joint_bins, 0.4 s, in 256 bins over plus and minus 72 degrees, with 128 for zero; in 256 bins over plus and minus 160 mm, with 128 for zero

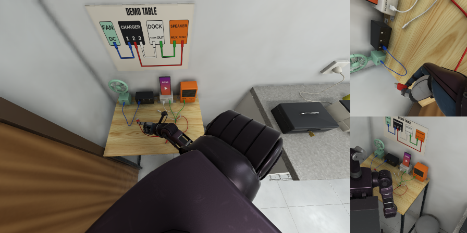R joints -17 5 -4 114 -152 42 -47, 438 -94 988, 82 57 7, 22 -19 -96, 0, tips 14 30 104, 14 45 106, 6 38 53, -9 36 47, -18 35 43. Torso joints 856. Base. Head -42 60. Camera 98 -47 1560, 37 -33 -87, -67 -74 0

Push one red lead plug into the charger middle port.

151 122 138 92 125 126 156 0 128 128 128 128 128 128 128 128 128 128 128 128 128 128 128 128 128 128 128 128 128
